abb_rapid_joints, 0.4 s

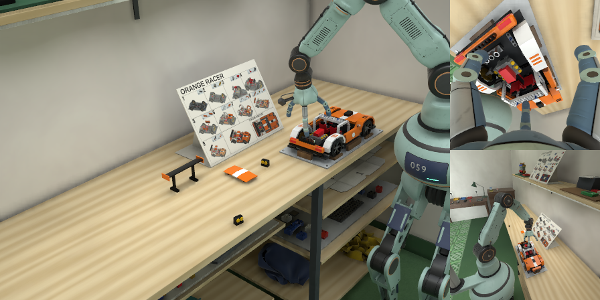R joints 64 30 111 -5 42 90, 126 -418 112, -22 1 -98, -86 -48 18, 142, tips 0 -73 148, 78 45 142, -69 42 146. Torso joints 260. Base. Camera 1649 602 928, -65 -61 -45, -67 74 -5
MoveAbsJ [64.4,29.6,110.9,-4.6,41.9,90.5], vmax, fine, tool0;
g_MoveTo 142.1;
Set_thumb [0.0,-73.4,148.5];
Set_index [77.7,45.0,142.5];
Set_middle [-69.0,42.0,145.5];
Set_torso [260.3];
Set_base [0.0,0.0,0.0];

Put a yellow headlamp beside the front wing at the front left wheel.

MoveAbsJ [61.1,30.8,106.2,-2.3,44.2,95.9], vmax, fine, tool0;
g_MoveTo 118.4;
Set_thumb [0.0,-65.1,146.3];
Set_index [59.6,33.8,146.2];
Set_middle [-54.7,31.5,146.5];
